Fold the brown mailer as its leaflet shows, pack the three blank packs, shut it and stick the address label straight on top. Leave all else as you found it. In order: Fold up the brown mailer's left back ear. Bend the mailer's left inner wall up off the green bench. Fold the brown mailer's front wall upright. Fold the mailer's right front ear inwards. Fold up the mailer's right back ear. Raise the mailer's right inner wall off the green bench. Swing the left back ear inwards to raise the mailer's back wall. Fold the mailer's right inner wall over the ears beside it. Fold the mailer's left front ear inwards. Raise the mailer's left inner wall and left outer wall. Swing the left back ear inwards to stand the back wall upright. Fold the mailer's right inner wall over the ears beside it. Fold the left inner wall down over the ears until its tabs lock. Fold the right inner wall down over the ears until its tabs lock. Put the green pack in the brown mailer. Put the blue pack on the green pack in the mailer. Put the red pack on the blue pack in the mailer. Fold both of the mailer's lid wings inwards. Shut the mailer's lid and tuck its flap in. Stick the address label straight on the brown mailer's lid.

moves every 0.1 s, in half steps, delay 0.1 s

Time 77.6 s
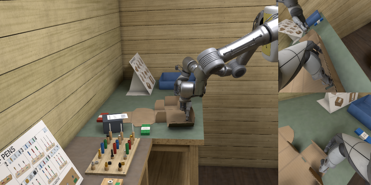C516 R557658783484587454469539586018t515524622i519568621m507547580r489544571e660619800 L565673728500600501498501400072t509509632i517390635m506453580r489457572e581572633

R543514535494510530500i498506502
R540516528496508525500i499504500
R535520519498506522500
R536522517498506524500i500500499
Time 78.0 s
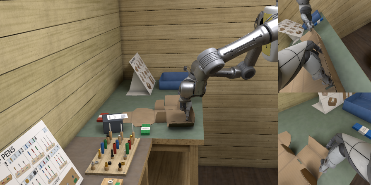C516 R565661789465581453467537587024t515524622i516580626m507547580r489544571e678623802 L565673728500600501498501400072t509510632i517390635m506453580r489457572e581572633

R548530514498510529500i500498498
R558540506497512531500i501497498
R539538490497512527500
R511532477497512520500i500499500
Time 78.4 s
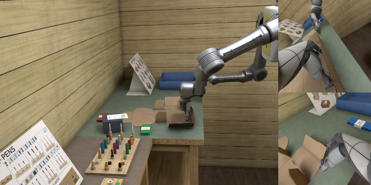C516 R574667792447571454466532588023t515524622i517579624m507547580r489544571e698627796 L565673728500600501498501400072t509510632i517390635m506453580r489457572e581572633

R483518472e494516455
R471504474e475508477
R478496476498502501500e478506487 Li501512503
R491492476496500501500
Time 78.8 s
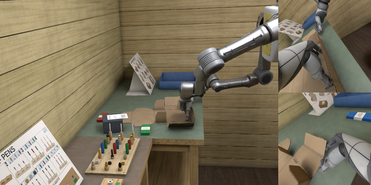C516 R572671787439566456468530590023t515524622i517578624m507547580r489544571e699630787 L565673728500600501498501400072t509509632i517390635m506453580r489457572e581572633

R498476477494500502500
R499462481492500501500
R501458478491500499500
R499458475491500499500i500497499
